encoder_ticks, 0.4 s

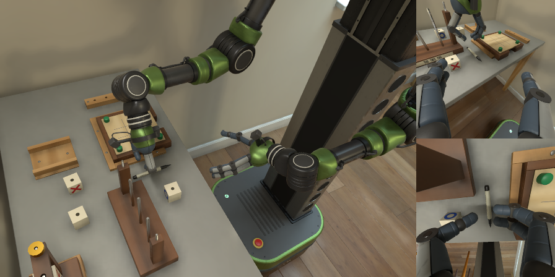R joints -8 20 79 41 -89 103, 585 -70 863, 0 4 -100, -4 -100 -4, 24, tips 0 -21 129, 12 20 130, -12 19 130. L joints -4 -27 112 74 -79 12, 387 14 909, 69 -62 -38, -67 -74 0, 126, tips 0 75 145, 12 -74 147, -12 -74 147. Torso joints 671. Base. Camera 773 447 1619, -40 -52 -75, -86 50 11
1956,2271,2943,2519,1034,3223,24,0,-21,129,12,20,130,-12,19,130,1997,1738,3322,2890,1154,2189,126,0,75,145,12,-74,147,-12,-74,147,671,0,0,2048

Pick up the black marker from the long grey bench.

1956,2271,2888,2521,1075,3186,24,0,-21,130,12,20,130,-12,19,130,1997,1738,3322,2890,1153,2189,126,0,75,145,12,-74,147,-12,-74,147,671,0,0,2048
